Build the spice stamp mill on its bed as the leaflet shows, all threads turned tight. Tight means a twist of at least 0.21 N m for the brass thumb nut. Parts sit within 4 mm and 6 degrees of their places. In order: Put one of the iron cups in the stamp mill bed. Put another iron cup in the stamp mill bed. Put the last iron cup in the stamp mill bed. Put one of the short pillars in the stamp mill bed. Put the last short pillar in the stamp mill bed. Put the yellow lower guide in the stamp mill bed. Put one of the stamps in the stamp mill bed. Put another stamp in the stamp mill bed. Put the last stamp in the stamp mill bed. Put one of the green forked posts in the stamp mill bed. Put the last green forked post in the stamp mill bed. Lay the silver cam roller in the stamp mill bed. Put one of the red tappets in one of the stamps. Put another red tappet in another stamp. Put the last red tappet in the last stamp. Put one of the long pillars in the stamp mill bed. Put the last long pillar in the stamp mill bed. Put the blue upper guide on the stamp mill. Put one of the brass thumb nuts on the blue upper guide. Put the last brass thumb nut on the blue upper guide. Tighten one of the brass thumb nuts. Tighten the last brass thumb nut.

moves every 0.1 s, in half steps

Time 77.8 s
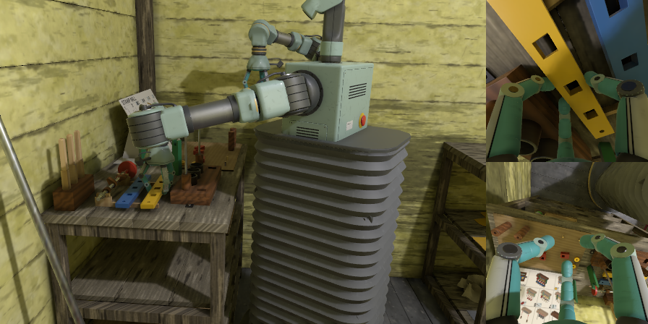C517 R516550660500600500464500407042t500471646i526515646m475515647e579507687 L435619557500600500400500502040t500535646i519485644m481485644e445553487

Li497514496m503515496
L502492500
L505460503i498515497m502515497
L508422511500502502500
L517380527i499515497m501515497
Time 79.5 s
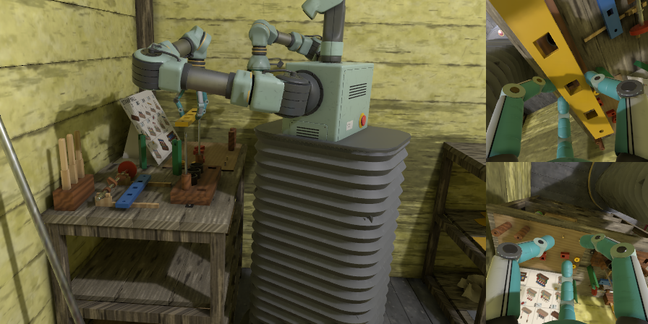C517 R516550660500600500464500407042t500471646i526515646m475515647e579507687 L461562578495600500400495507037t500535647i516485643m485485643e441520514

hold
L504504497
Li496513496m504514496
hold
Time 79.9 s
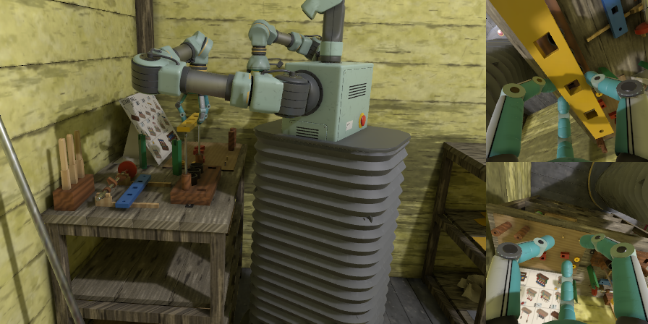C517 R516550660500600500464500407042t500471646i526515646m475515647e579507687 L462565578495600500400495507037t500535647i516485643m485485643e440522514

hold
hold
L500498498i497513497m503514496
hold
hold
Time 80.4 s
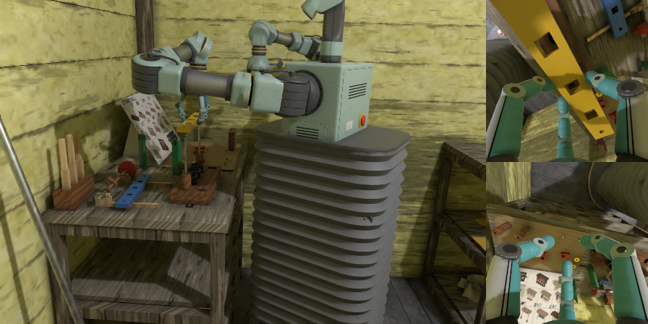C517 R516550660500600500464500407042t500471646i526515646m475515647e579507687 L462565578495600500400495507037t500535647i517485643m485485643e440523514

hold
Lm502515496
L504498499501500504500
L504502499
L504506499i493509495m508510495
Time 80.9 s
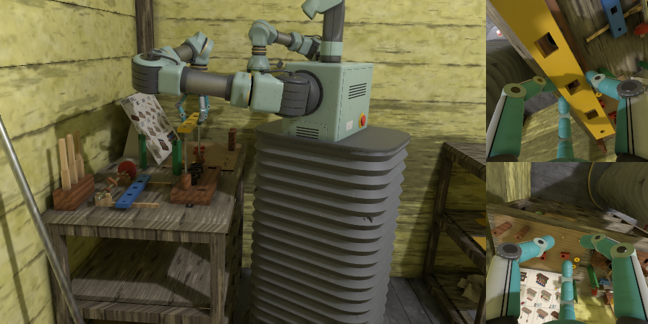C517 R516550660500600500464500407042t500471646i526515646m475515647e579507687 L462565578493600500400493507037t500536647i516486643m484486643e440522514

L504510499
L504512497
L502512498
L502512498
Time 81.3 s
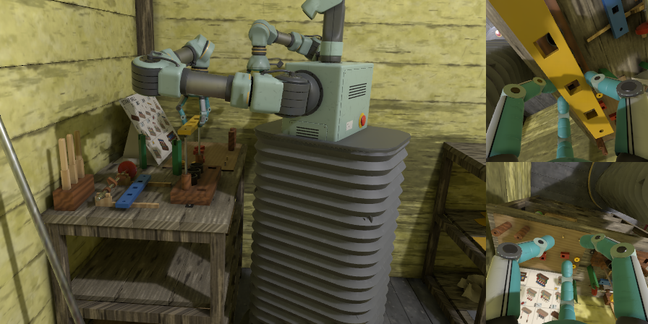C517 R516550660500600500464500407042t500471646i526515646m475515647e579507687 L462567578493600500400493507036t500535647i515485643m485485643e440524514

L502510498
L502512498
L502512498
L502510498
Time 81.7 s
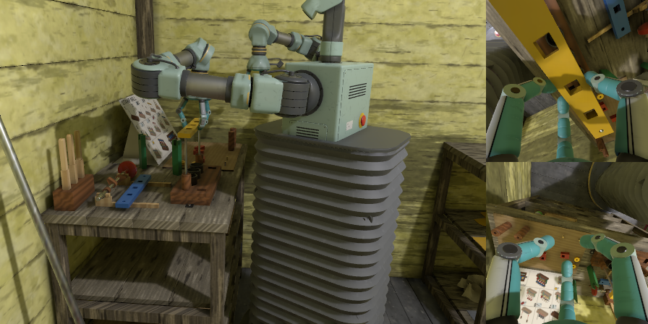C517 R516550660500600500464500407042t500471646i526515646m475515647e579507687 L462570578493600500400493507036t500535647i515485643m485485643e440526514

L502506498i495510496
hold
hold
hold
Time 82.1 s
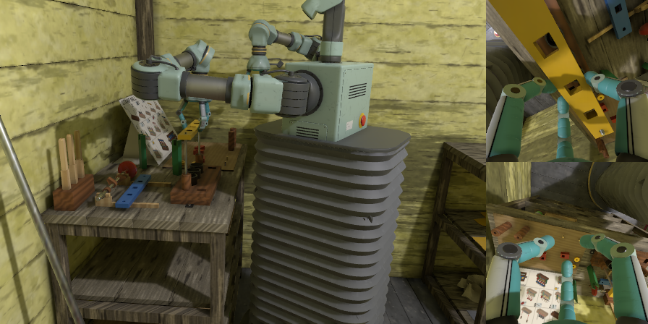C517 R516550660500600500464500407042t500471646i526515646m475515647e579507687 L462571578493600500400493507036t500535647i515485643m485485643e440527514

L502526500502498502500e498530502
L502556500m506512496
L502588500
L500598498
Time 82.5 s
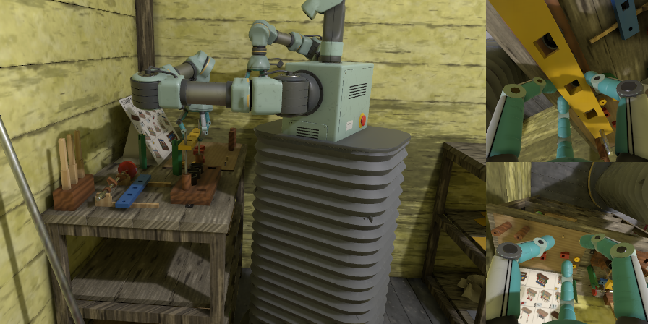C517 R516550660500600500464500407042t500471646i526515646m475515647e579507687 L462581578493600501400493506036t500535647i515485643m485485643e440533514

L502602498
L502596498i496511497m506512495
L502574498
L502550498
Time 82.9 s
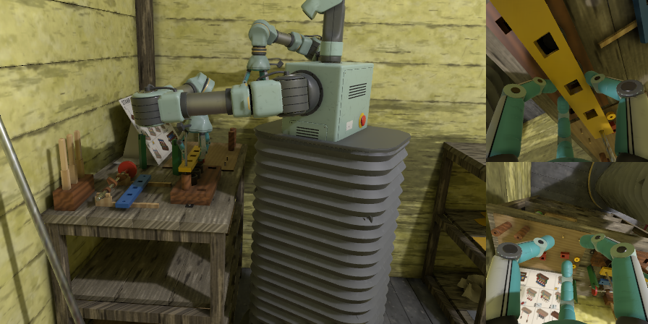C517 R516550660500600500464500407042t500471646i526515646m475515647e579507687 L462597578493600501400493506036t500535647i515485643m486485643e440545513

L502522498
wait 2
Lt500485496i496506498m504509497
Lt500495499i499503499m501503499
Lt500501500i501500500m499500500
L500492498t500502500i502499500m498499500
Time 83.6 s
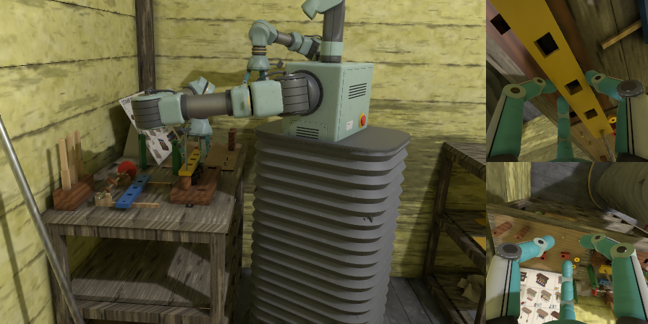C517 R516550660500600500464500407042t500471646i526515646m475515647e579507687 L462599578493600501400493506038t500537647i516485643m485484643e440547512

L495470497500494502500t500503499i503499500m497499500
L484442491501488504500t500503499i504498500m496498500
L450424472503476506500t500503500i513497502m487497502
L417422454503468506500t500495500i510501504m494505504
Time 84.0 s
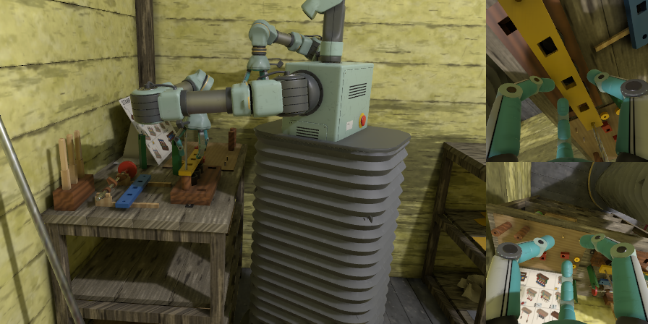C517 R516550660500600500464500407042t500471646i526515646m475515647e579507687 L459592577491600501400491500048t500540646i521482643m479482644e440542511

L387432437505460507500t500488500i508501503m500506503
L374442431505456507500t500488500i504501501m506507501
L369448428506456509500t500488500i502500500m504503500
L370450430506456509500t500499500i497502500m502502499
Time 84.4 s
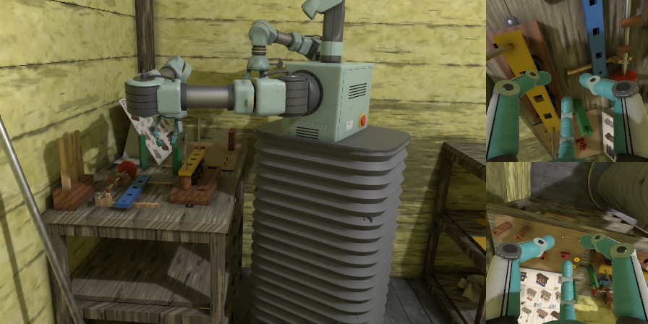C517 R516550660500600500464500407042t500471646i526515646m475515647e579507687 L438581566487599502404487474041t500527647i530483646m479488647e441534495

L370448430506456509500t500495497i488507497m509505496
L370448430506456509500t500496500i494503500m501501500
L370450430506458509500t500497501
L370450430506458511500t500499502i499501502m497498502
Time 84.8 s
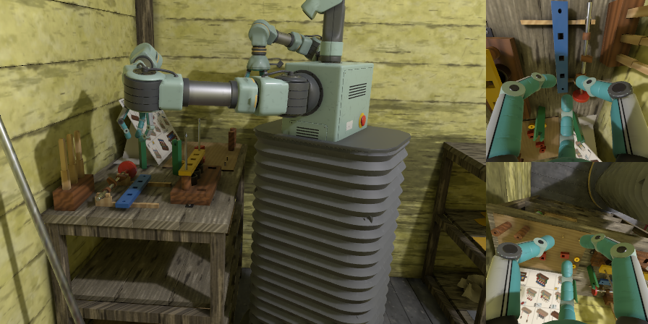C517 R516550660500600500464500407042t500471646i526515646m475515647e579507687 L415573553482598501415484450030t500523646i523487646m482490646e443530486

L370450432508458511500t500499500i497502501
L370448430508456511500i496502500
L370448432510456510500
L374452431510458510500
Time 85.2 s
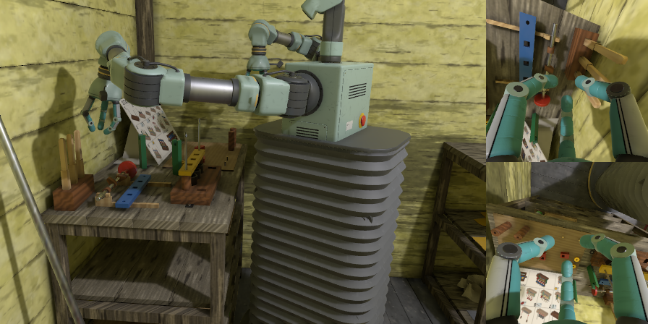C517 R516550660500600500464500407042t500471646i526515646m475515647e579507687 L391564541476597500432483429028t500522646i520489647m481489647e444526485

L383464437510462508500
L396482443508466509500
L429508464505474507500
L460528479503484506500
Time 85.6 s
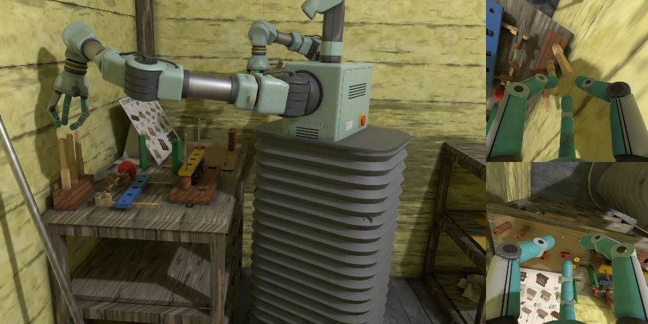C517 R515550660500600500464500407042t500471646i526515646m475515647e579507687 L372561530472596500449485415028t500522646i519489647m481489647e443524490

L487528494503492504500
L498516498
hold
L504498501
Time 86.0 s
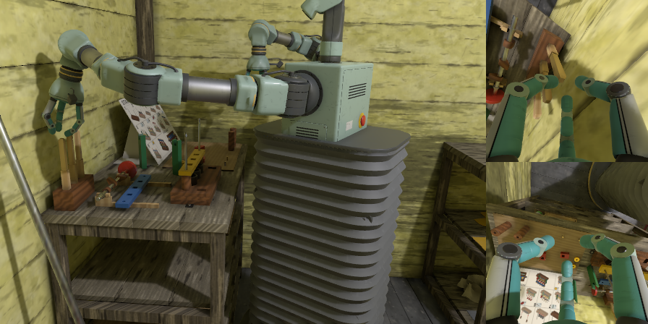C517 R515550660500600500464500407042t500471646i526515646m475515647e579507687 L370565530471596500453486413028t500522646i519489647m481489647e443526489

hold
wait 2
L504496501
L507496503
hold
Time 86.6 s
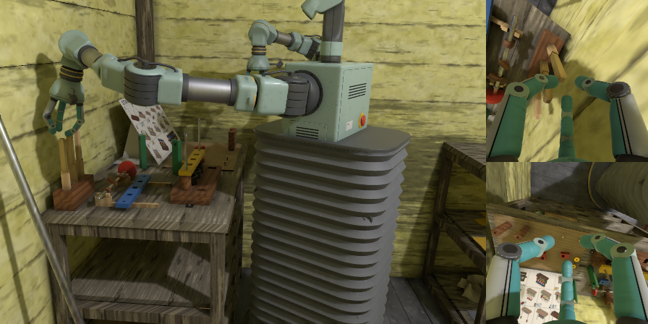C517 R515550660500600500464500407042t500471646i526515646m475515647e579507687 L370565530471596500453486413028t500522646i519489647m481489647e443526489

hold
hold
L504512499
L504526501498502502500
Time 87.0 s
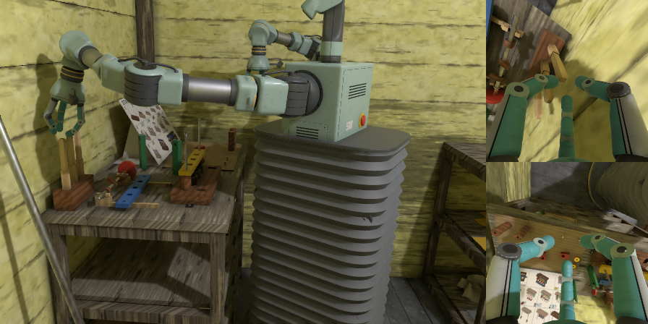C517 R516550660500600500464500407042t500471646i526515646m475515647e579507687 L370566530471596500453486413028t500522646i519489647m481489647e443527489

L504534501
L504530501
L504528499
L504526499t500496500i497502500m503502500
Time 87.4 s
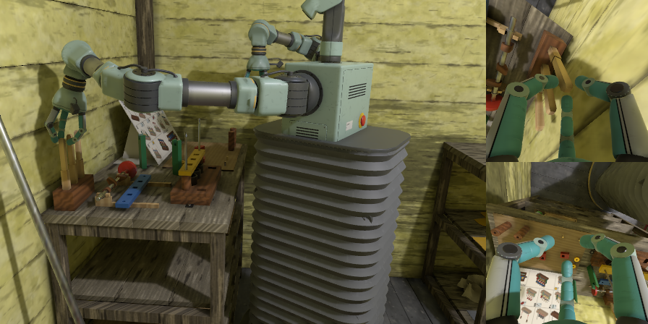C517 R515550660500600500464500407042t500471646i526515646m475515647e579507687 L371572530470595499452484414028t500522646i519489646m481489647e443530488

L504520499i496502500m504502500
L502510500t500496500i496502500m504503500
Lt500496500i496503500m504503500
Lt500496500i496503500m504503500
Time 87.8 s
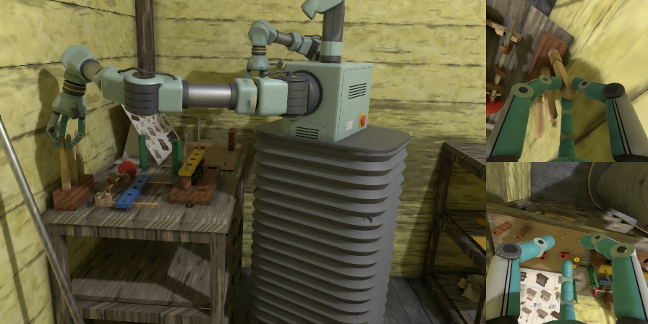C517 R515550660500600500464500407042t500471646i526515646m475515647e579507687 L370574530470595499452485414017t500516646i514492647m486492647e443532487

Lt500496500i496503500m505502500
Lt500501500i495502500m500500499
Lt500497498i496502498m505503497
Lt500492496i491505495m510507494
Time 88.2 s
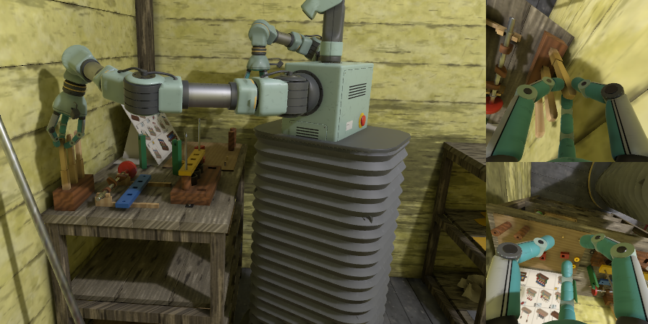C517 R516550660500600500464500407042t500471646i526515646m475515647e579507687 L370575530470595499452485414013t500516646i511494647m487492646e443532487

Lt500489495i490506493m513508493
Li491505495m512508494
Lt500491496m511508494
hold
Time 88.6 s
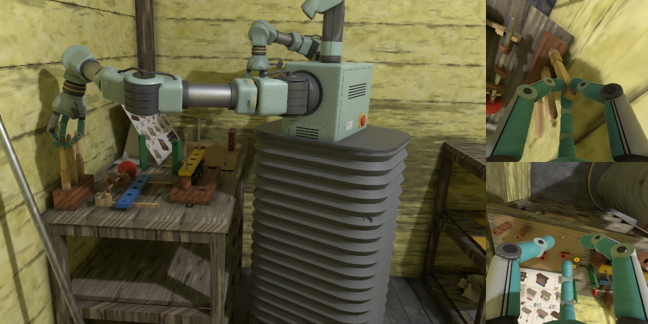C517 R515550660500600500464500407042t500471646i526515646m475515647e579507687 L370575530470595499452485414011t500514646i510494646m488492646e443532487

hold
L504462499m510509494
L504424499
L509382503
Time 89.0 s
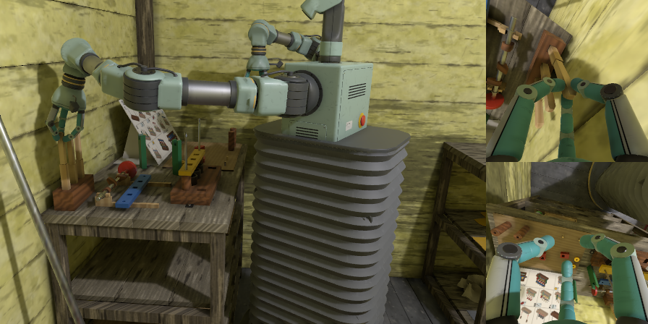C517 R515550660500600500464500407042t500471646i526515646m475515647e579507687 L370568530470595500452485414011t500515646i510494646m488493646e443529488

L519364507498504498500t500490495i492505495m511510493
L543372515493522495500t500489495i490506494m512511492
L567392525486548490500t500488494i489507493m514512491
L589426531479578485500t500487493i488507492m515512490
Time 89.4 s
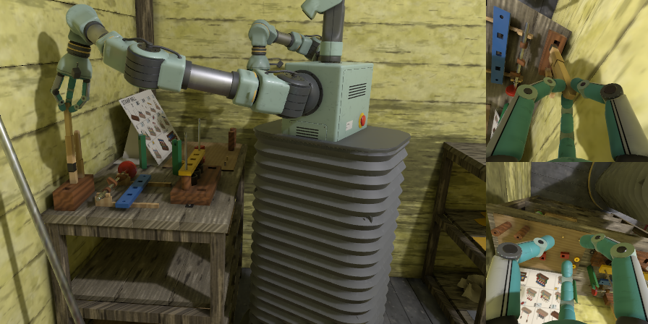C517 R516550660500600500464500407042t500471646i526515646m475515647e579507687 L378547533474596500437483424010t500515646i510495645m488493646e444516490

L600450537474602480500i489507493
L609472540476616478500m514512490
L611484539477622476500
L611490539481624475500
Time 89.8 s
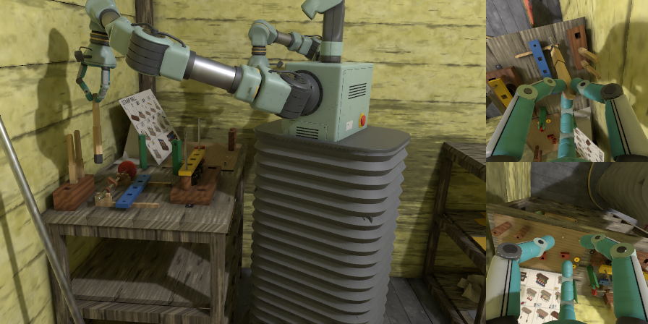C517 R516550660500600500464500407042t500471646i526515646m475515647e579507687 L397542540486599499402486484010t500514646i509495645m488493646e446508488

L611494539485624474500
L613494541492624475500
L613496541495626474500
L611496539502626475500
